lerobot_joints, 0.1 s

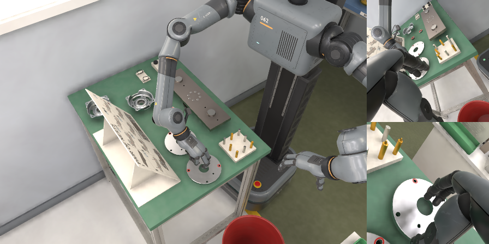R joints 75 33 -101 59 -37 46 94, 564 22 46, -1 -1 -100, -13 99 -1, 66, tips 17 5 124, 27 88 125, 6 88 125, -13 40 67. L joints 7 78 7 106 117 -93 -67, 450 381 241, 0 0 -100, 0 100 0, 96, tips 17 13 122, 29 -106 123, 6 -107 125, -18 -107 121. Torso joints 738. Base. Camera 1039 501 1124, -41 -47 -78, -74 68 -3
{"right_j1.pos": 74.6, "right_j2.pos": 32.8, "right_j3.pos": -101.0, "right_j4.pos": 59.3, "right_j5.pos": -36.9, "right_j6.pos": 46.3, "right_j7.pos": 94.1, "right_grip.pos": 69, "right_thumb_x.pos": 17.0, "right_thumb_y.pos": 5.4, "right_thumb_z.pos": 123.6, "right_index_x.pos": 27.3, "right_index_y.pos": 87.8, "right_index_z.pos": 124.8, "right_middle_x.pos": 5.6, "right_middle_y.pos": 87.9, "right_middle_z.pos": 124.6, "right_ring_x.pos": -13.1, "right_ring_y.pos": 40.1, "right_ring_z.pos": 66.8, "left_j1.pos": 6.8, "left_j2.pos": 77.8, "left_j3.pos": 7.2, "left_j4.pos": 105.8, "left_j5.pos": 117.2, "left_j6.pos": -93.1, "left_j7.pos": -67.2, "left_grip.pos": 100, "left_thumb_x.pos": 16.9, "left_thumb_y.pos": 12.7, "left_thumb_z.pos": 121.9, "left_index_x.pos": 29.1, "left_index_y.pos": -106.0, "left_index_z.pos": 123.5, "left_middle_x.pos": 5.6, "left_middle_y.pos": -106.9, "left_middle_z.pos": 124.6, "left_ring_x.pos": -18.0, "left_ring_y.pos": -107.0, "left_ring_z.pos": 121.0, "t1.pos": 738.2, "forward.pos": 0.0, "left.pos": 0.0, "turn_left.pos": 0.0}

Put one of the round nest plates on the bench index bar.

{"right_j1.pos": 74.5, "right_j2.pos": 32.6, "right_j3.pos": -101.0, "right_j4.pos": 59.1, "right_j5.pos": -37.0, "right_j6.pos": 45.9, "right_j7.pos": 93.8, "right_grip.pos": 69, "right_thumb_x.pos": 17.1, "right_thumb_y.pos": 5.0, "right_thumb_z.pos": 123.6, "right_index_x.pos": 27.5, "right_index_y.pos": 88.4, "right_index_z.pos": 124.8, "right_middle_x.pos": 5.6, "right_middle_y.pos": 88.2, "right_middle_z.pos": 124.6, "right_ring_x.pos": -13.1, "right_ring_y.pos": 40.1, "right_ring_z.pos": 67.2, "left_j1.pos": 6.9, "left_j2.pos": 77.8, "left_j3.pos": 7.0, "left_j4.pos": 105.6, "left_j5.pos": 117.1, "left_j6.pos": -93.3, "left_j7.pos": -67.1, "left_grip.pos": 100, "left_thumb_x.pos": 16.9, "left_thumb_y.pos": 12.7, "left_thumb_z.pos": 122.0, "left_index_x.pos": 29.1, "left_index_y.pos": -106.0, "left_index_z.pos": 123.5, "left_middle_x.pos": 5.6, "left_middle_y.pos": -106.9, "left_middle_z.pos": 124.6, "left_ring_x.pos": -18.0, "left_ring_y.pos": -107.0, "left_ring_z.pos": 121.0, "t1.pos": 738.2, "forward.pos": 0.0, "left.pos": 0.0, "turn_left.pos": 0.0}
